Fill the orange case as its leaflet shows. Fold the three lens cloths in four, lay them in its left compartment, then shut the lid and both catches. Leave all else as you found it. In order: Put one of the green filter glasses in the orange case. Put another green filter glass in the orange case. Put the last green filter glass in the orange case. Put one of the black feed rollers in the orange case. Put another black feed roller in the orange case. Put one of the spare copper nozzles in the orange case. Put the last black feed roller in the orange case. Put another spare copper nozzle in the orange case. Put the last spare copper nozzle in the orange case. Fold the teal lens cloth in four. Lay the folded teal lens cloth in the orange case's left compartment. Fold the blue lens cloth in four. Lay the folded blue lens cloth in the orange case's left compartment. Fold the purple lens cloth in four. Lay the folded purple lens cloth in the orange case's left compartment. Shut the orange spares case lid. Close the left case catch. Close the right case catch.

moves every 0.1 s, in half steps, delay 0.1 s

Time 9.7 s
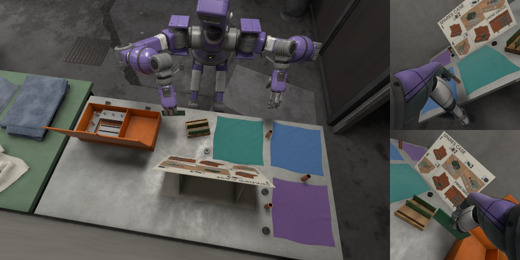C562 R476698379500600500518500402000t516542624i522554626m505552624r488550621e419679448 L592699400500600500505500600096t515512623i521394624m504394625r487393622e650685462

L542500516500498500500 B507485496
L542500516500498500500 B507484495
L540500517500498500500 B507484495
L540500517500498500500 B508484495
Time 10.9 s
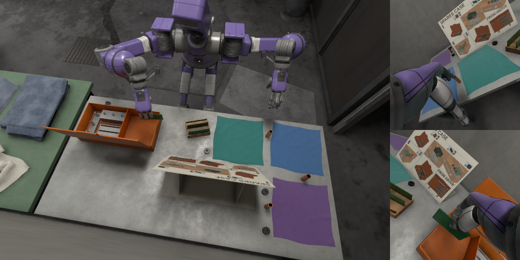C562 R451698374500600500514500401000t516541624i522554626m504552625r488550622e396679446 L593699400500600500505500600096t515512623i521394624m504394625r487393622e633688477

L532500511e501510521 B505488496
L529502511500498500500 B505489496
L526500511 B504490497
L525500509 B504491497
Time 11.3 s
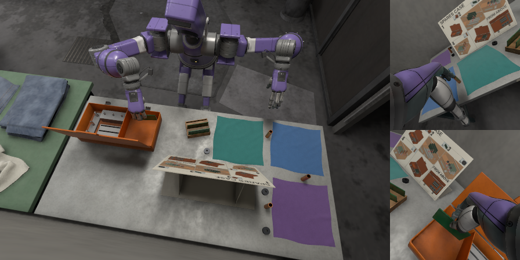C562 R443698373500600500513500401000t516541624i522554626m504552625r488550622e390679445 L593699400500600500505500600096t515512623i521394624m504394625r487393622e627690479

L521500508 B504491497
L518500508501498499500 B504492498
L517500506 B503494498
L513500505 B502495498
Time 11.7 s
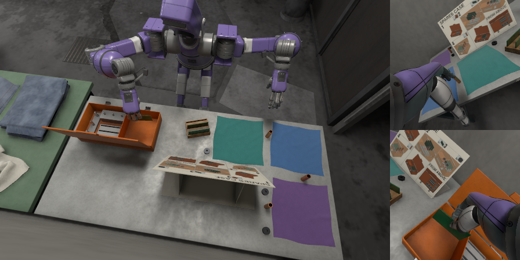C562 R438698373500600500512500401000t516541624i522554626m504552625r488550622e385679445 L593699400500600500505500600096t515512623i521394624m504394625r487393622e623690481

L513500505 B502496499
L508500503 B501497500
hold
L503500500
